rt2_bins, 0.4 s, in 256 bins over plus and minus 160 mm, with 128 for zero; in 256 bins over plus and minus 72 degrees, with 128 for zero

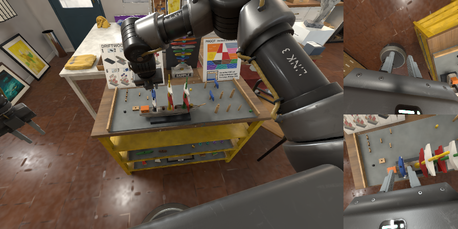R 636 -57 1057, 47 -10 -88, -13 -99 5, 35. L 526 423 1001, -11 -9 -99, 67 -74 -1, 35. Base. Camera 125 -19 1455, 62 -16 -76, -26 -97 0

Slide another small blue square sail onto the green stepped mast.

0 88 64 126 128 124 128 174 128 128 128 128 128 128 174 128 128 128
